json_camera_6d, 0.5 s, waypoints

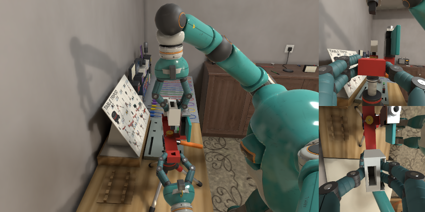R 37 1 616, 5 88 47, 100 -6 1, 17, tips 0 -17 145, 12 17 146, -12 17 147. L 45 169 686, -10 -74 67, 99 -4 11, 35, tips 0 27 145, 12 -26 146, -12 -25 146. Base. Camera 747, 1 -88 -47
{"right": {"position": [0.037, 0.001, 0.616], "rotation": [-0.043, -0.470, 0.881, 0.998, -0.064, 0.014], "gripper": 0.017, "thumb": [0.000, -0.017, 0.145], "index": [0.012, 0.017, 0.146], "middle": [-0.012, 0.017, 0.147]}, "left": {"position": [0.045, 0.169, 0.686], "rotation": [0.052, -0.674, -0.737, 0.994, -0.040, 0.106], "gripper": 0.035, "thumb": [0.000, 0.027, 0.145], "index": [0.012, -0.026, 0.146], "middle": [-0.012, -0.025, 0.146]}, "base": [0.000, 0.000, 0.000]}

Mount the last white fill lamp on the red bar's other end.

{"right": {"position": [0.041, 0.051, 0.610], "rotation": [-0.043, -0.468, 0.883, 0.998, -0.063, 0.015], "gripper": 0.002, "thumb": [0.000, 0.017, 0.125], "index": [0.012, -0.011, 0.133], "middle": [-0.012, -0.011, 0.133]}, "left": {"position": [0.044, 0.169, 0.687], "rotation": [0.048, -0.675, -0.736, 0.993, -0.046, 0.107], "gripper": 0.021, "thumb": [0.000, -0.008, 0.130], "index": [0.012, 0.002, 0.135], "middle": [-0.012, 0.003, 0.135]}, "base": [0.000, 0.000, 0.000]}
